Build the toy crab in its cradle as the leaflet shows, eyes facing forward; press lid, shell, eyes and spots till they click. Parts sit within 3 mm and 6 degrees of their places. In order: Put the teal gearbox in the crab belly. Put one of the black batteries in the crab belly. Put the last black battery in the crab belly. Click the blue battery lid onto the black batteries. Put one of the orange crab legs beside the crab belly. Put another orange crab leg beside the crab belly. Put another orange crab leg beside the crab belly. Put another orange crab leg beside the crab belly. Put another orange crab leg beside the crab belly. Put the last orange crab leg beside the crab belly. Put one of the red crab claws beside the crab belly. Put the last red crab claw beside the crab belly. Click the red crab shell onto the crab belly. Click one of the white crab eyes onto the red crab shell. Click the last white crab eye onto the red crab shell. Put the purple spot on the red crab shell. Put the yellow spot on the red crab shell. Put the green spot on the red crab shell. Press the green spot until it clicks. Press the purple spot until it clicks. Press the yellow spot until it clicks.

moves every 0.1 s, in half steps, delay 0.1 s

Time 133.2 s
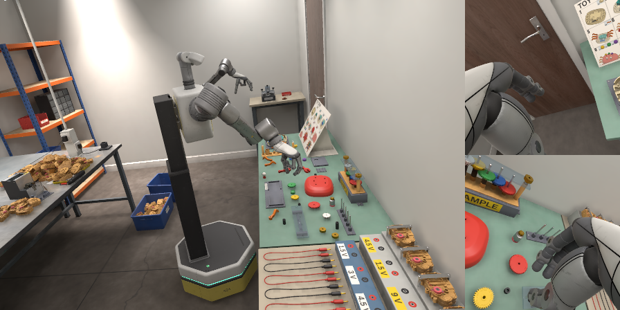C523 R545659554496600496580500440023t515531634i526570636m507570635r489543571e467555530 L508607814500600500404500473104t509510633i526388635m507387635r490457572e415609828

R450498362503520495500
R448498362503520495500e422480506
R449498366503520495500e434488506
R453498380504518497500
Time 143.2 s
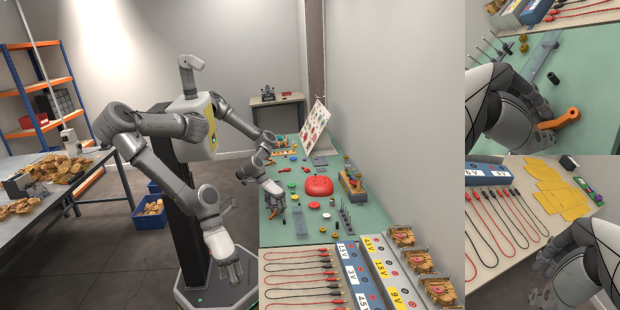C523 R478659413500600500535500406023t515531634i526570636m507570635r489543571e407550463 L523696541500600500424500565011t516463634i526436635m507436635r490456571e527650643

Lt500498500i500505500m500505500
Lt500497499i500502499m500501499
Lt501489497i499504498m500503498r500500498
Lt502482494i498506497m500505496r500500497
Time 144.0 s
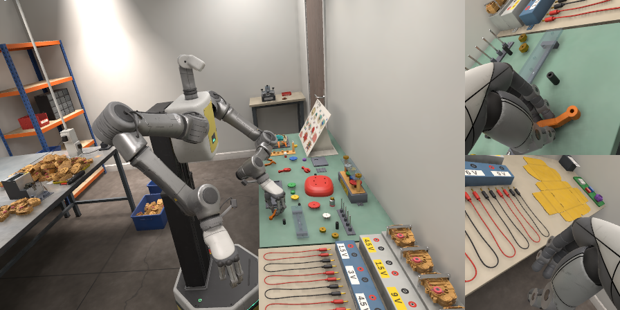C523 R478659413500600500535500406023t515531634i526570636m507570635r489543571e407550463 L523696541500600500424500565006t517460634i525438636m507438635r490456567e527650643

L502450512t501484494r500500497e518478501
L508424527500498500500t501483494r500499497e526472510
L518410562500494500500t501483494m500507496r500499497e533468539
L529414595502492498500t501483494r500499497e535468569
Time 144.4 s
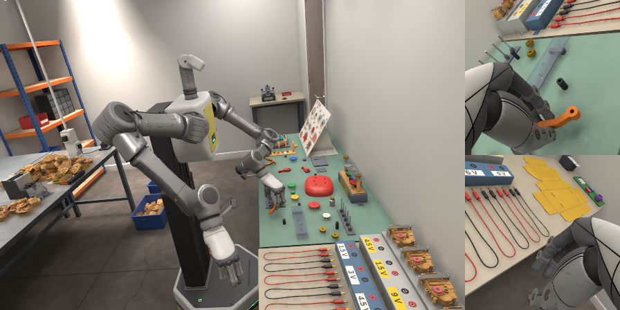C523 R478659413500600500535500406023t515531634i526570636m507570635r489543571e407550463 L524685544500600500423500564006t517461634i525439636m507439635r490456564e532645647

L537436622502490498500t501483494e526474599
L544464635504490497500t501483494r499499498e515480619
L545486643504490497500t501483494e501482634
L543496643504488499500t501484494r500498499e490480639
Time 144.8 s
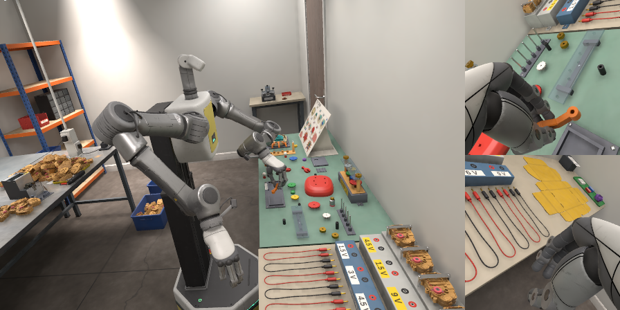C523 R478659413500600500535500406023t515531634i526570636m507570635r489543571e407549463 L531674565502600500420501559006t517461634i525439636m507439635r489455561e536641664

L543500641504488499500t501484494e480476641
L541500641504488497500t501484494e470468642
L539500642504490497500t501484495e460460642
L537500642504490497500t501484495e449452638
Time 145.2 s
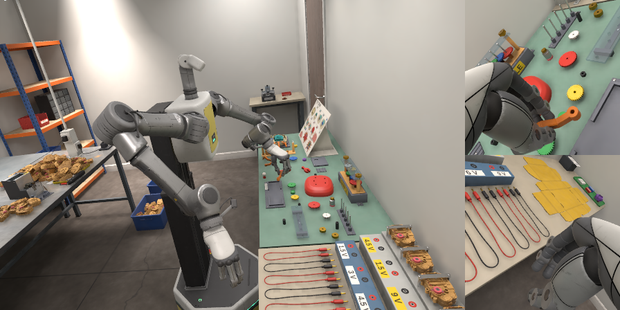C523 R478659413500600500535500406023t515531634i526570636m507570635r489543571e407550463 L541674597503600502415501552006t517461634i525439636m507439635r489453560e529634701

L536500640502488500500t501484495e438446633
L534500640502488500500t501483494e431436626
L532498641504490497500t501483494e423428617
L528500641504490497500t501483494e418422606
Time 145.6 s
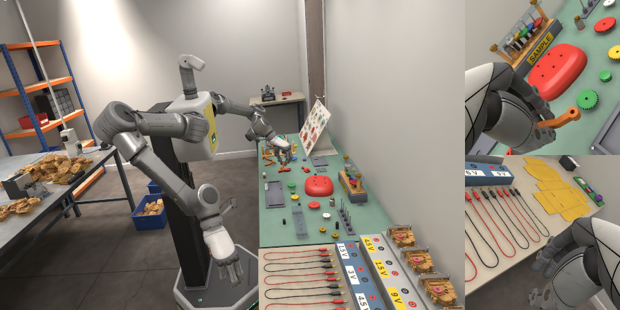C523 R478659413500600500535500406023t515531634i526570636m507570635r489543571e407550463 L548674623503600503411501546006t517461634i525439636m507439635r489453560e519625722

L526498642504488497500t501483494e414416595
L524500642502488498500t501483494e410414583
L522500640502488498500t501483494e412408571
L520500641502488500500t501483494e416410556
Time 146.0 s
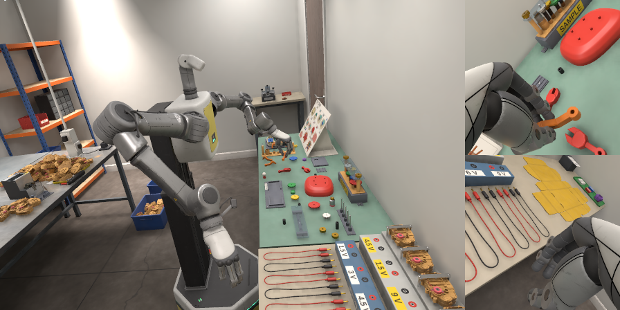C523 R478659413500600500535500406023t515531634i526570636m507570635r489543571e407550463 L555674655505600506408502539006t517461634i525439636m507439635r489453560e496603746

L518498641504488499500t501483494m499507497e422410543
L516500641504490497500t501483494
L514500642504490497500t501483494
L510500642502488498500t501483494
